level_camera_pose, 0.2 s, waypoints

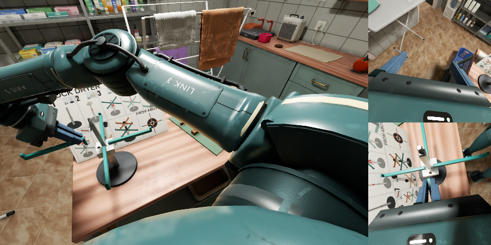R -317 341 290, 42 88 22, 46 0 -89, 8. L -560 227 -138, -62 63 46, 59 0 81, 110. Base. Head -43 44. Camera 554, 0 69 72, 100 0 0
R421585323542588522546500411008 L360557216438563546559500581110 B500500500 E500500

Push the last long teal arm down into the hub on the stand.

R422587323542589520543501410000
